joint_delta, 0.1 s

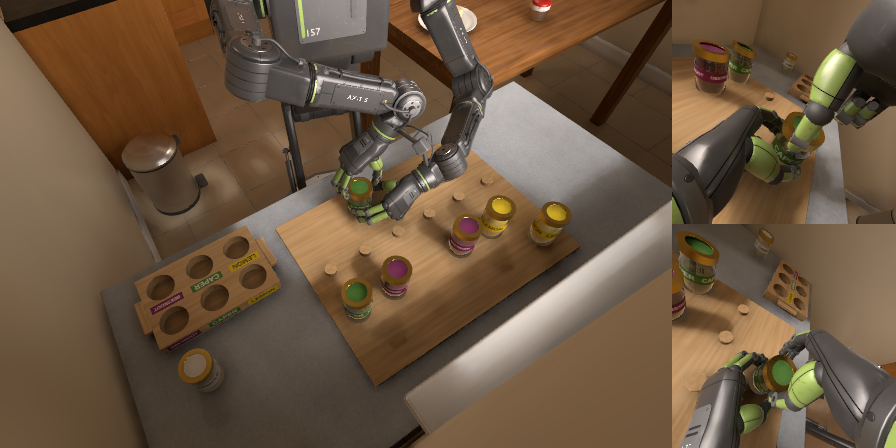R joints 95 -1 -110 87 87 -106 166, 433 -18 949, 1 0 -100, 18 -98 0, 58, tips 13 9 124, 24 81 125, 6 82 125, -11 43 56, -22 42 51. L joints 28 28 -42 90 93 -50 9, 435 -13 894, -44 -76 -49, -86 50 0, 52, tips 15 -12 125, 24 -79 125, 6 -79 125, -10 -43 56, -22 -41 51. Torso joints 460. Base. Camera 979 -170 1650, -55 9 -83, 22 97 -4

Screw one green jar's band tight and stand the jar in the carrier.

R500501502501503499498513t501494500i500508500m500507500r500499504l500499502 L497500499500498502498485t498483498i499508499m500509498r500500500l501501501
